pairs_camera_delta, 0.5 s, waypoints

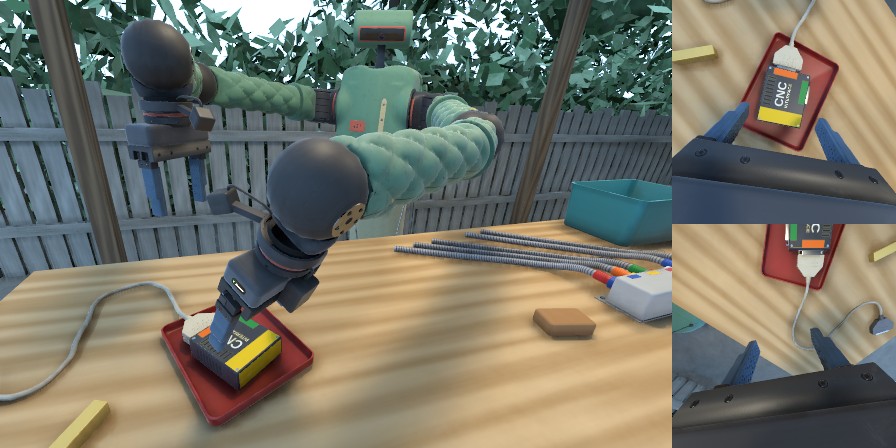R -253 -38 499, -5 93 37, -35 34 -87, 72. L -105 115 386, -43 70 57, 55 -30 78, 93. Camera 349, 4 -93 -37

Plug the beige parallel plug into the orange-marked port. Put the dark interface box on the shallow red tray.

R: position x=+0 y=+1 z=+0 | L: position x=+0 y=-27 z=-11 rotation rx=+0.1 ry=+0.0 rz=+0.0
